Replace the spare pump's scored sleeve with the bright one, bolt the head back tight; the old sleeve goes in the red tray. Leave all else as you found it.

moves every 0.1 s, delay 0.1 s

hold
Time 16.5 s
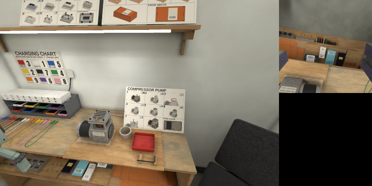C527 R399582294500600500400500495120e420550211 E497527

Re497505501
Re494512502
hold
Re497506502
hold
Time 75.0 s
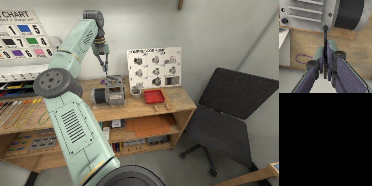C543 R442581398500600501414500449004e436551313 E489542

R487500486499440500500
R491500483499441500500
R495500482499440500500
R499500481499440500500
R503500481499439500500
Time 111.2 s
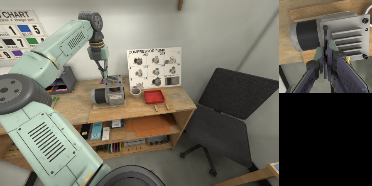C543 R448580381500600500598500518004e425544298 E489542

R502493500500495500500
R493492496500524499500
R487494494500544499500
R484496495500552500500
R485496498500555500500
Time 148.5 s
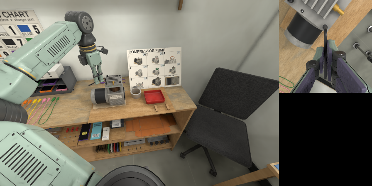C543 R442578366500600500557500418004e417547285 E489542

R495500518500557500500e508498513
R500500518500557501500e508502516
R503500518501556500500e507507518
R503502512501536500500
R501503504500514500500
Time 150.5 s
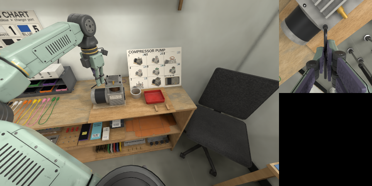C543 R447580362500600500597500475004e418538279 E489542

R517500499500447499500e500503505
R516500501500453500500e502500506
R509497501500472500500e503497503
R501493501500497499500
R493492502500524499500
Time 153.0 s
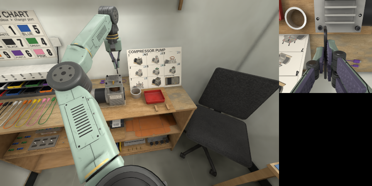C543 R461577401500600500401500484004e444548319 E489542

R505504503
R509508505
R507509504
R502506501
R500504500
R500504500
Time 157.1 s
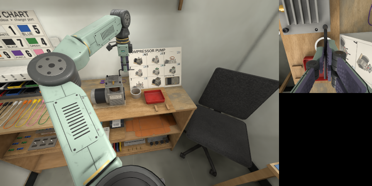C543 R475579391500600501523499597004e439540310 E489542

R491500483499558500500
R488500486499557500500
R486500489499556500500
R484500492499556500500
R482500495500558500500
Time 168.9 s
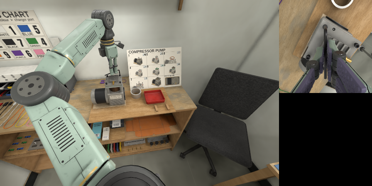C543 R456579390500600499536499407004e432548308 E489542

R498499519501558500500
R501501518501554501500
R502502511501535501500
R500503504
R500504500500502500500
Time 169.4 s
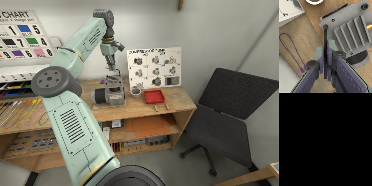C543 R456580397500600500464500407004e437550313 E489542

R500505500
R500504500
hold
hold
R499501492500476500500
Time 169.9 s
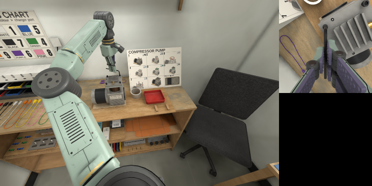C543 R456581397500600500464500407004e437550314 E489542

R498500484500452500500
R501500481500443500500
R505500481499443500500
R509500483499443499500
R512500485499442499500
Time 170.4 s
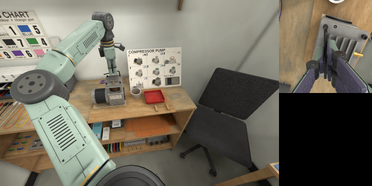C543 R458581387499600501566501425004e430547305 E489542

R515500488499443499500
R518500492500442499500
R519500496500443499500
R519500500500442499500
R519500504500442499500
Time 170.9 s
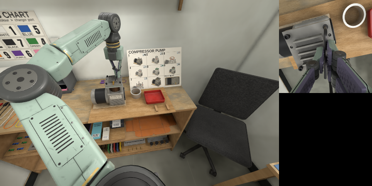C543 R468581384500600500597501523004e431541303 E489542

R518500508500442500500
R516500512501441500500e513499512
R513500515501442499500e512503513
R509500517501443499500e514498512
R505500518501442500500e514500514
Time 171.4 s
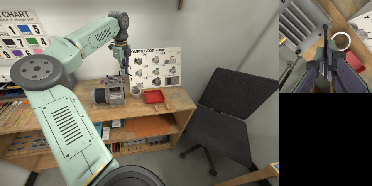C543 R475581391500600499525501597004e439538309 E489542

R501500519501443501500e513504514
R497500519501443500500e513502512
R493500518501443500500
R491500515501448500500
R494497509501468501500
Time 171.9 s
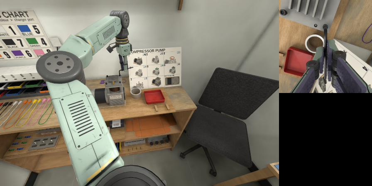C543 R473581399501600500437501578004e446539315 E489542

R499494501501496501500
R505494493500526501500
R508498486500547500500
R507500483499556500500
R503500481499556500500
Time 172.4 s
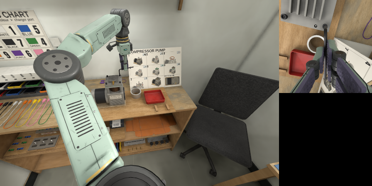C543 R475579394500600500492500600004e444538313 E489542

R499500481499556500500
R495500482500556500500
R492500483500557499500
R488500485499557500500
R485500489499557500500
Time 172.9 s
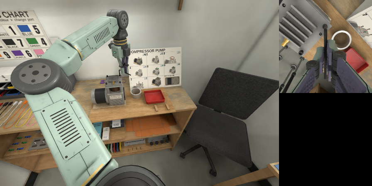C543 R471579385500600501583500556004e434542307 E489542

R484500492499556500500
R482500495500558500500
R481500499500558500500
R481500504500558500500
R482501507500557501500
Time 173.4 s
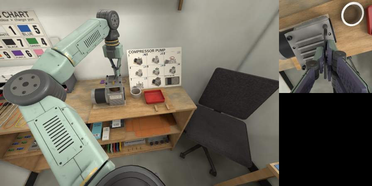C543 R461579385501600500589499454004e429548305 E489542

R485500511500556501500e504502505
R488500514500557500500e508494505
R491500516500558500500e510496508
R493500518501558500500
R498500519501558500500
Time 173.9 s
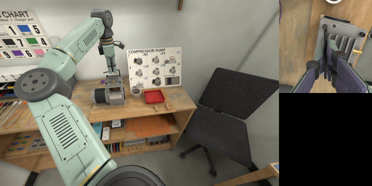C543 R456579392501600499515499401004e434548310 E489542

R501500518501554501500
R502501511501534501500
R501503504
R500505501500502500500
R500505500
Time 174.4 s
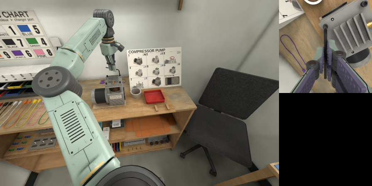C543 R456580397500600500464500407004e437550314 E489542

R500504500
R500502500
hold
hold
R499501492500476500500
R498500484500452500500
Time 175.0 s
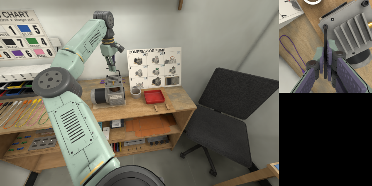C543 R456581396500600500467500406004e436550313 E489542

R501500480500442500500
R505500481499441500500
R509500483499443500500
R512500485499442499500
R516500488500442499500
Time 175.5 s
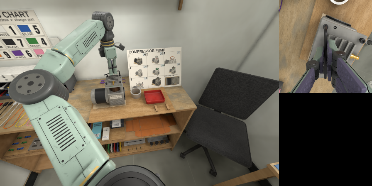C543 R458581387499600501566501425004e430546305 E489542

R518500491500442499500
R519500496500443499500
R520500500500441499500
R519500504500442499500
R518500508500441499500
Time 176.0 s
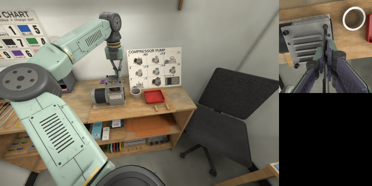C543 R469581384499600500594501533004e433540304 E489542

R516500512500442500500e513498512
R513500515501442500500e512502514
R509500517501441500500e514499512
R505500518501443500500
R501500519501443500500e514501512
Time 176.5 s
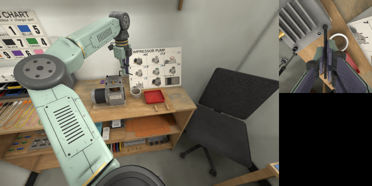C543 R475581392500600499515501599004e441538310 E489542

R497500520501442500500e512505513
R493500518501443500500e512502511
R491500515501447501500
R494497509501468501500
R499494501501496501500
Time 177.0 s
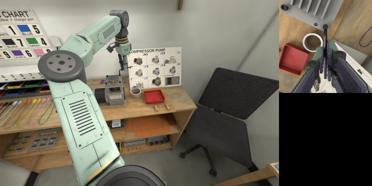C543 R472580400500600500430500572004e447538315 E489542

R505494493500526500500
R508498486500547500500
R507501482500555500500
R503500481499558500500
R499499481499557500500
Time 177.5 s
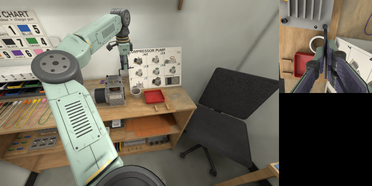C543 R475579393500600500503500600004e442539312 E489542

R495500482500556500500
R491500483500557500500
R488500485499557500500
R486500489499557500500
R483500492499557500500
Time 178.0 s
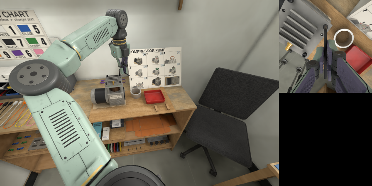C543 R470579385500600500588500547004e433543306 E489542

R482500495500557500500
R481500499500557500500
R482500504500557501500
R483501507500557501500
R485501511500558500500e503498502
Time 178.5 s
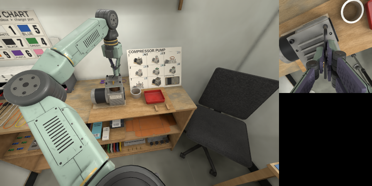C543 R461579385500600500589500455004e430549306 E489542

R487500514500556500500e507494505
R490499516501557501500e509499510
R494500518501559501500
R498500519500557500500
R501500518500554500500
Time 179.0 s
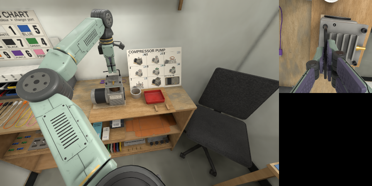C543 R456579394500600500494500400004e435549312 E489542

R502502511500534501500
R501503504501513501500
R500504501
R499505500
R500504500
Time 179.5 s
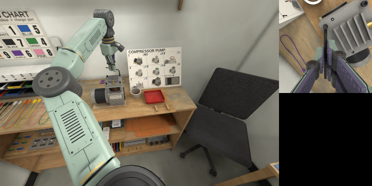C543 R456581397500600500464500407004e437550314 E489542

hold
hold
R499501492500476500500
R498500484500452500500
R501500480500443500500
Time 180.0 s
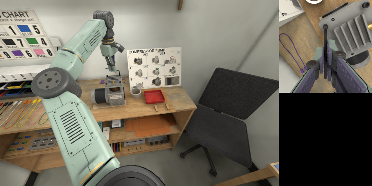C543 R455581395500600501486501401004e434550311 E489542

R505500481499441500500
R509500482499441499500
R512500485499442499500
R516500488500442499500
R518500491500442499500
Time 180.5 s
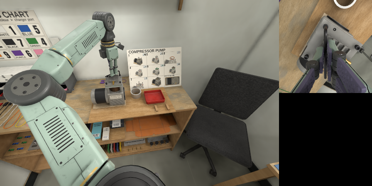C543 R459581385499600500581501441004e429546304 E489542

R519500496500442499500
R520500500499442499500
R519500504500443499500
R518500508501442499500
R516500512501441500500e514494510
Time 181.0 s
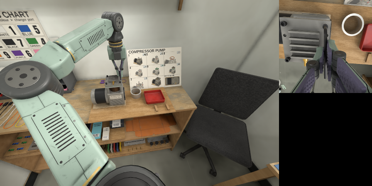C543 R471581385500600500585500552004e434539305 E489542

R513500515500441500500e513502514
R509500517501442500500e514500514
R506500519501442500500
R501500520501442500500
R497500520501442500500
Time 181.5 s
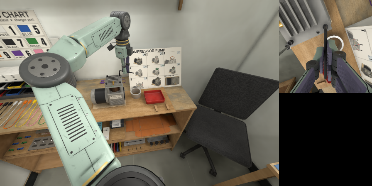C543 R475581393500600499505501600004e443538312 E489542

R493500518501442500500
R491500516501446501500
R494497509501468501500
R499494501501497501500
R505494493501526500500
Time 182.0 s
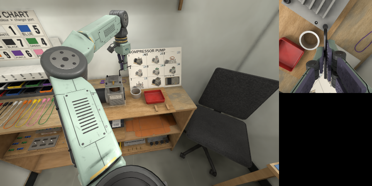C543 R472579400500600500432500574004e448536315 E489542

R508497486500547500500
R507500482499555500500
R503500480499557500500
R499500481500557500500
R495500482500557500500
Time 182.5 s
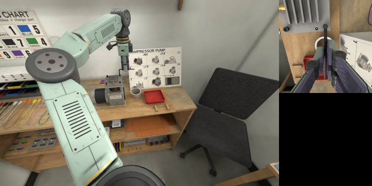C543 R475579391500600501522499597004e441537309 E489542

R491500483499558500500
R488500485499556500500
R486500488499557500500
R483500492500557500500
R482501496500557500500
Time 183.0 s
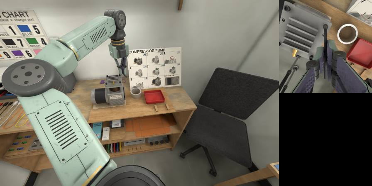C543 R468579384500600500596500527004e432542305 E489542

R481501499500557500500
R482500504500556501500
R482500507500556501500
R484500511500558500500
R486500514500558500500
